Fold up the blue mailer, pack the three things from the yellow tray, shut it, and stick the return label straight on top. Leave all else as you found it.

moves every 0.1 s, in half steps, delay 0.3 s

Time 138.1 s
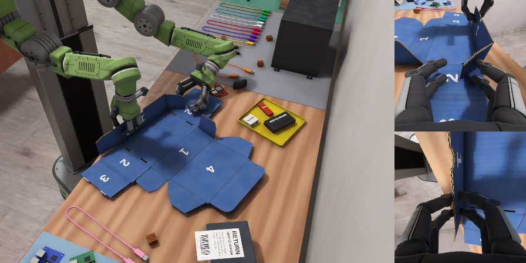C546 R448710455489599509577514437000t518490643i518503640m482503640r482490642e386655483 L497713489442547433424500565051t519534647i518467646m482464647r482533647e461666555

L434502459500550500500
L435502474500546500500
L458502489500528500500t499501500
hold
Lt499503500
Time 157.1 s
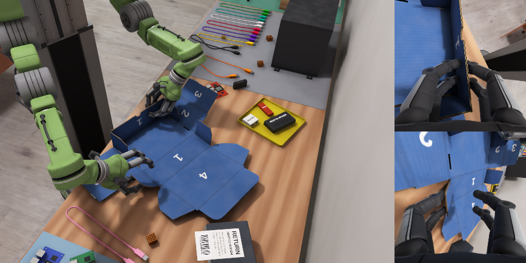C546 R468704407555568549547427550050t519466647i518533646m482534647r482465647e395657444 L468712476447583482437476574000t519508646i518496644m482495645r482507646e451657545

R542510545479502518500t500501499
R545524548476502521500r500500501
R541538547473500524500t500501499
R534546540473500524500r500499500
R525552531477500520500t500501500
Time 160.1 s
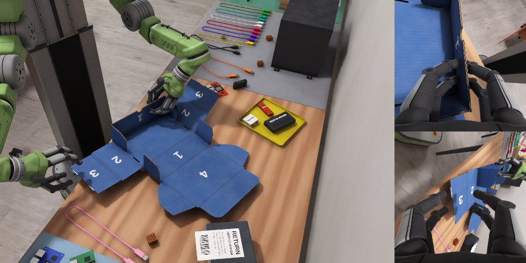C546 R416702404557564552544423546049t519467647i518533646m482534647r482467646e371649447 L469708477440577476439476576000t519508646i518495644m482494645r482507645e452656546

R520556517494500503500
R537544537
R548514551500500500500
R535486544503500497500 L497506503501500499500
R517472528506500494500 L494512503504500496500
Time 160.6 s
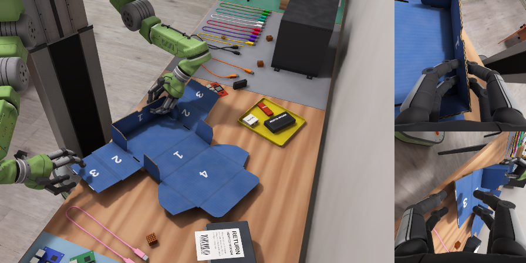C546 R418708406556566551545425548049t519467647i518533646m482534647r482467646e372653449 L469709477440577476439476576000t519508646i518495644m482494645r482507645e452656546

R513460524507498493500 L493516501508500494500
R521454533509498492500 L490520499510500493500
R535452547511500492500 L493520499510500493500
R547456561511500492500 L493522501508500494500
R555458567511498492500
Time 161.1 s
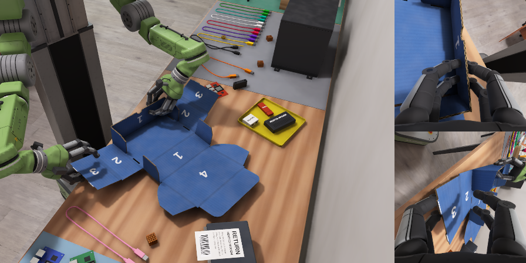C546 R426705415557563553543422546050t519467647i518533646m482534647r482467646e374654456 L469711477443579479439476575000t519508646i518496644m482494645r482507645e451657546

R558462567510498490500
R561468564511498489500
R552472555513500490500
R516462510510500493500t499502499
R473452459
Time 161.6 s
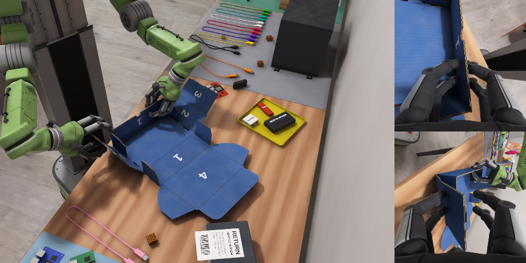C546 R438693430561554558536416539050t519466647i518533646m482534647r482466646e375652466 L468712476447583482437476574000t519508646i518496644m482495645r482507645e451657545

R456448428499500501500
R459456419494500506500t500501500
R480470412486500511500
R506486412477502520500t501500500
R536502431469502528500t501499500
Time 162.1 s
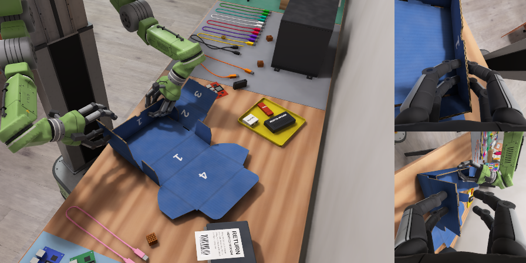C546 R438680427563548561533412535049t518468646i518533646m482534647r482466646e376644460 L468712476447583482437476574000t519508646i518496644m482495645r482507645e451657545

R555514456462502532500
R568522480459502532500
R574528495459502532500
R575528502457502534500
R576528506457502534500
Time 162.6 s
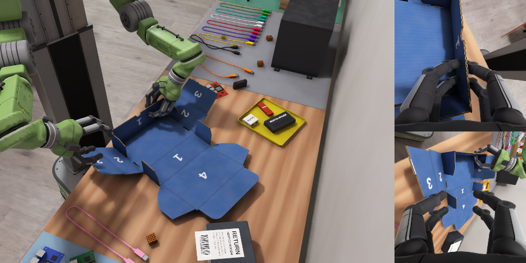C546 R442680410552570548548429552049t519467646i518533646m482534647r482466646e382642451 L468712476447583482437476574000t519508646i518496644m482495644r482507645e451657545

R576528509459504532500
R575530507460502531500
R574528506460502531500
R568526506463502528500
R542516506476500518500
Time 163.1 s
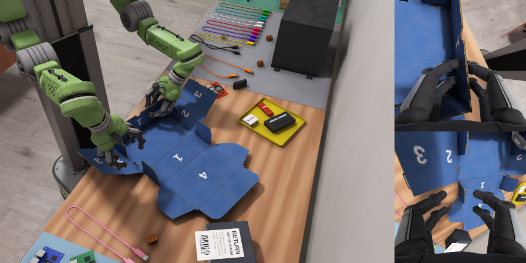C546 R462688409524596514566473571049t519467646i518533646m482534647r482466646e400647456 L468712476447583482437476574000t519508646i518496644m482495645r482507645e451657545

R517506503489500506500 L493520504
hold
R497502500
Re504512499
hold
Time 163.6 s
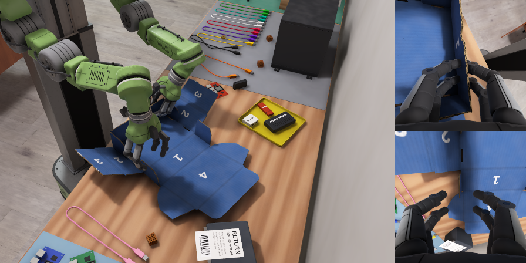C546 R473693409508599493568500573049t519467646i518533646m482534647r482466646e409647459 L468712476447583482437476574000t519508646i518496644m482495644r482507645e451657545

hold
R500500500
hold
R500500497
hold
hold
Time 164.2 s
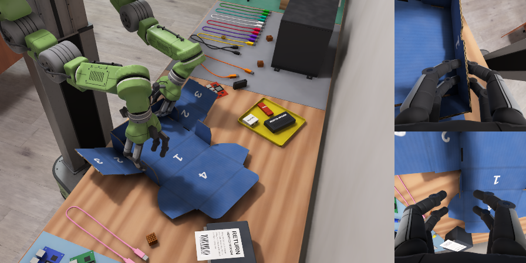C546 R473693409508599493568500573049t519467646i518533646m482534647r482466646e409648460 L468712476447583482437476574000t519508646i518496644m482495644r482507645e451657545

hold
R497532500t500504500i500495500m500494499r500505500
R497562500500498500500
R496576501r500505500
R497566500t500502500i500496499m500496499r500504499
R499544501t500511498i500484496m500483496r500517496
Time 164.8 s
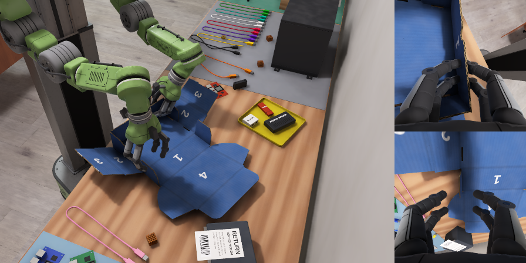C546 R473697409508599493568500573045t519469646i518530646m482531647r482468646e408651460 L468712476447583482437476574000t519508646i518496644m482495644r482507645e451657545

Rt500501500i500498500m500499500r500502500
Rt500508498i500489497m500489497r500512497
Rt500496501i500508502m500508502r500493502
Rt500504502i500503502m500493502r500507502
Rm500484494r500516494
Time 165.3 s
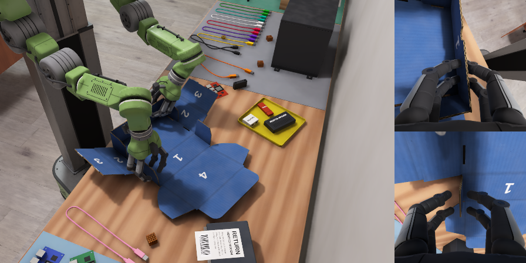C546 R472709409508599493568500574028t519476645i518521645m482521645r482479645e407655461 L468712476447583482437476574000t519508646i518496644m482495644r482507645e451657545

Rt500504501i500500501m500484494r500516494
Rm500484493r500516493
Rm500485492r500515492
hold
Rm500486492
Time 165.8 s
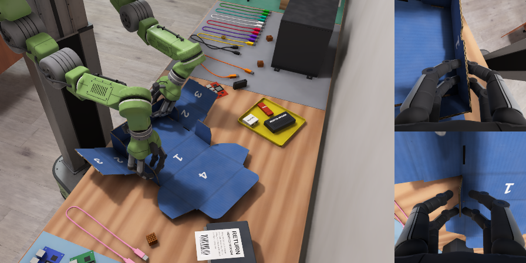C546 R472709409508599493568500574027t519480647i518523647m482508642r482492642e407655461 L468712476447583482437476574000t519508646i518496644m482495644r482507645e451657545

Rr500514492
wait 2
R487486513501496501500
R473474527503494503500e480508517
R466474534503494503500e476512521
R463482534503494503500e476512521
R462490535504494504500 Le499514499
R460498537504494504500
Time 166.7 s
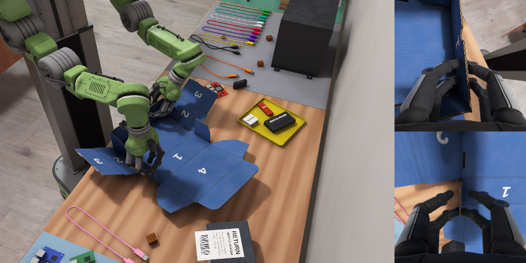C546 R470706412507600494566500575027t519480647i518523647m482507641r482493641e405656462 L468712476447583482438476574000t519508646i518496644m482495644r482507645e451657545

R462506535503492506500
R462516535503492506500
R462528532504494504500
R463538531506494506500
R466546528506494506500
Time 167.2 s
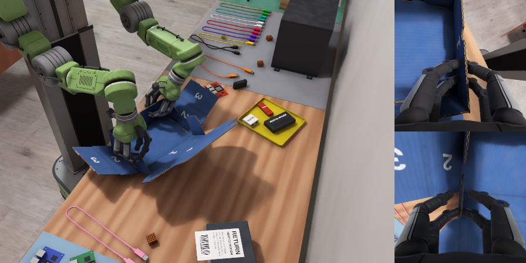C546 R460703421505600496562500579027t519480647i518523647m482507641r482493641e397659469 L468712476447583482438476575000t519508646i518496644m482495644r482507645e451657545

R472550523506494506500
R483540514
hold
hold
hold
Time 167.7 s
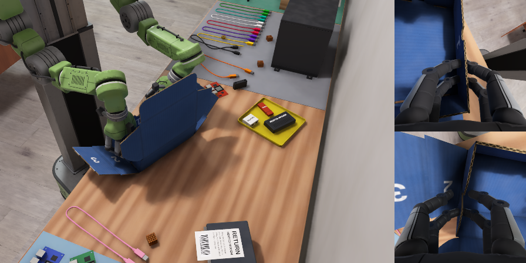C546 R451710429503600498557500582027t519480647i518523647m482507640r482493640e389664475 L468712476447583482438476575000t519508646i518496644m482495645r482507645e451658545

Rt500522494i500489500
Rt500525491i500484495
Rt500523490i500484494
Rt500513492i500484493
Rt499518489i500484493
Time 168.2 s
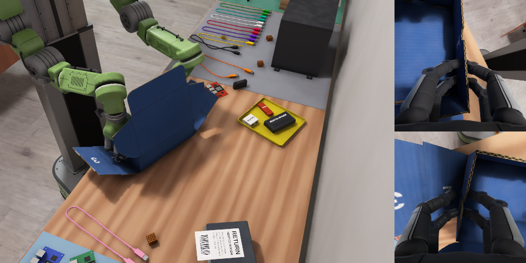C546 R450711430503600499557500582010t519492644i518518647m482507640r482493640e389664475 L468712476447583482438476574000t519508646i518496644m482495644r482507645e451658545

Rt499522486
Rt499520486
hold
hold
L501502499500500500500
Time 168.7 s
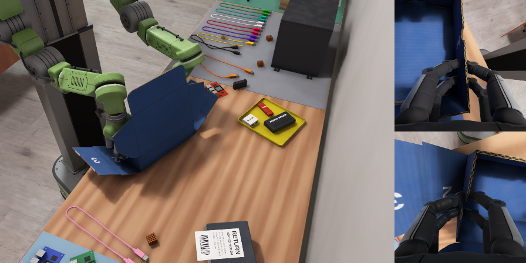C546 R450711430503600499557500582000t518504640i518517646m482507640r482493640e389664475 L468712476447583482438476574000t519508646i518496644m482495644r482507645e451658545

hold
hold
L500502500
hold
hold
L500500500500500500500
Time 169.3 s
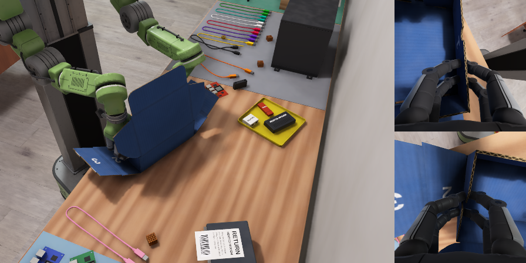C546 R451711429503600499557499582000t518505640i518518646m482507640r482493640e389664475 L468712476447583482438476575000t519508646i518496644m482495645r482507645e451657545

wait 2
R497510500 Lt500471481i500535473m500537472
Lt500472481i500534473m500536472r500462471
Li500535474m500536473r500462472
Lr500463472
Lt500472482
Rt501495503i500493498m500504504r500496504 Lt500480488i500526483m500527482r500472482
Rt501503499i500476490m500489498r500511498 Lt500495497i500507496m500508496r500492496
Rt500514491i500463480m500475487r500525487 Lt500502500i500498500m500498500r500502500
Rt500520486i500464479m500470481r500530481 Lt500503500i500497500m500497500r500502500
Rt500520485m500472481 Lr500502500
Ri500466480 Lt500502500i500498500m500498500
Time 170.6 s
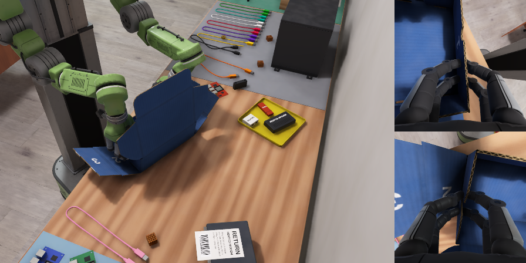C546 R451711429502600499557499582000t519501642i518515645m482507642r482493642e389664475 L468712476447583482438476575000t519509646i518495644m482494645r482508646e451657545

Lt500505500i500493501m500493501r500506500
Rt499520486r500529480 Lt500511500i500486501m500487501r500512500
Lt500516501i500481502m500482502r500517501
Lt500516501i500481502m500482501r500517501
hold
Lt500505500m500493500r500507500
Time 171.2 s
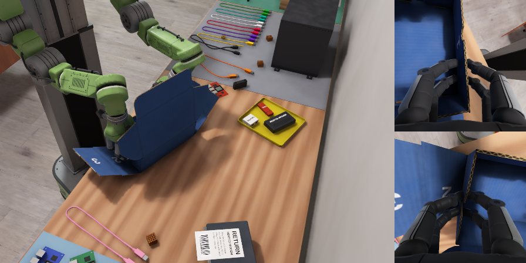C546 R451712429502600499557499582000t519502642i518514645m482506642r482493642e389664475 L468712476447583482438476575014t519517646i518487645m482486646r482515646e451657545

Ri500466481 Li500497500
hold
hold
R497508500
R497510500
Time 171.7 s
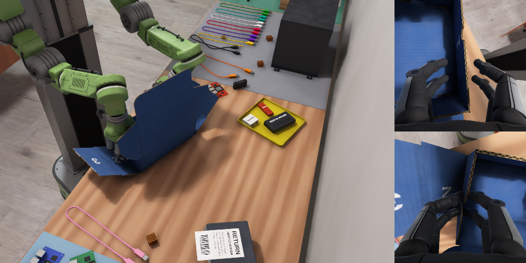C546 R451712429502600500557499582000t518502642i518515645m482506642r482493642e389664475 L468712476447583482438476575049t519533647i518468647m482468647r482533647e451657545

R497512500i501467482r500530480
R497514500 L500492503503500500500
L504468510504498501500
R497516500 L510438518501500501500
R497518500500500503500 L517414517493506496500
Ri501467483m501472480r501530479 L521408510483516489500e500470506
R497520500t500518487i500463477m500472482r500528481 L523432494469528480500
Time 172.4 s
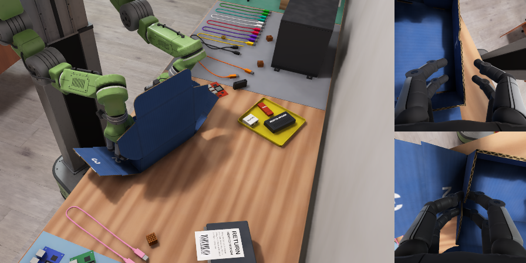C546 R451712429502600499557499582000t518502642i518515645m482506642r482493642e389664475 L469705478447583483438475574050t519533647i518467647m482468647r482533647e451653546

L523462480458540472500
L523476475451544467500
L524478476451544467500
L524480476451544467500
L523480475449544466500
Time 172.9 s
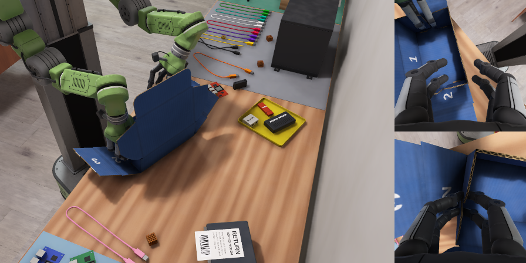C546 R451712429502600500557499582000t519502641i518514644m482506641r482493641e389664475 L476689476458585470459512590050t519533647i518467647m482467647r482533647e450654548

R497518500 L524480476449544466500
L524480476449544466500
L526480475449544466500
L526482475451544467500
L530482470453542470500
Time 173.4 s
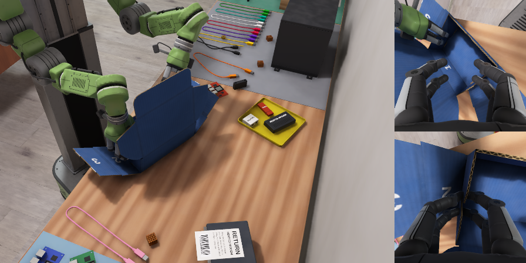C546 R451712429502600499557499582000t519502641i518514644m482506641r482493641e389664475 L482683469466577446507559580050t519533647i518467647m482467647r482533647e450663550

L533486465459534473500
L533492459475520483500
L533496456
L534498455
L527498465
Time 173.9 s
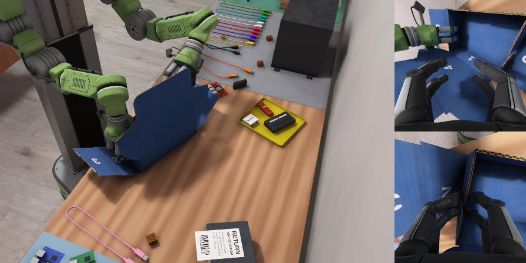C546 R451712429502600499557499582000t519502641i518514644m482506641r482493641e389664475 L491679461463563431545577546050t519533647i518467647m482467647r482533647e456667547

L501498510501502501500
L477494554503506503500
L466492573506506503500
L467492566504506504500
L480496540
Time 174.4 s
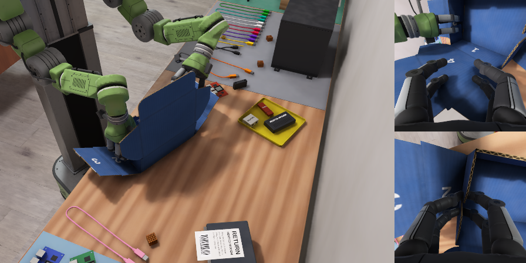C546 R451712429502600499557499582000t519502641i518514644m482506641r482494641e389664475 L494679457461562432545577545050t519533647i518467647m482467647r482533647e461665543

hold
L499500499503502500500
hold
L499500499
hold
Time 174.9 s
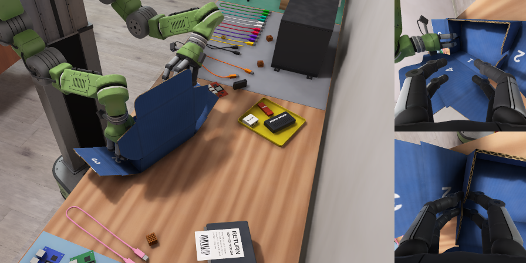C546 R451712429502600499557499582000t519502641i518514644m482506641r482494641e389664475 L489677469458563435545577545050t519533647i518467647m482467647r482533647e456665549

hold
L499500499
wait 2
L510506462496494496500
L521510428492488491500
L528510424493488493500
L533508439496490496500
L534506449497492497500
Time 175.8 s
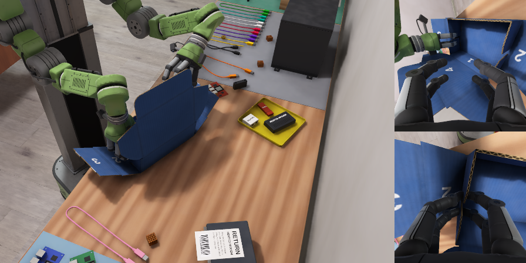C546 R451712429502600499557499582000t519502641i518514644m482506641r482493641e389664475 L490678466459563434546577545050t519533647i518467647m482467647r482533647e457665548

L534504458497496497500
L521502473497498497500
L504500493
L483494531501504501500
L470488566506510506500
